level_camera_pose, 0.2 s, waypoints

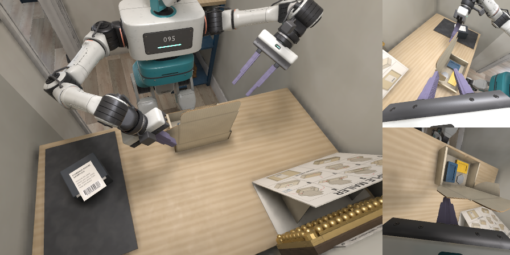R -31 591 322, 50 85 17, 80 -53 28, 0. L 198 472 474, -54 77 -35, -76 -26 59, 48. Base. Camera 751, 5 84 54, 100 -6 0
R492648331550585517580447528000 L549618368446577465424474559048 B500500500

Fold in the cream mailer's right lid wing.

R492648330550585517580447527000 L548616367448578467416458533048
